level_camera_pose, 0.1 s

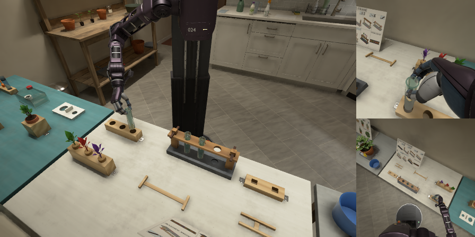R -243 539 681, 48 85 -24, -44 0 -90, 24, tips 13 22 104, 20 58 105, 5 58 105, -8 34 48, -18 33 44. Base. Camera 724, 0 66 75, 100 0 0
R439635420548585476456500410024t500500500i500500500m500500500r500500500l500500500 B500500500

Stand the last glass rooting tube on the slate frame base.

R439635420548584476456500410009t501512497i499495499m500495499r499501499l500501499
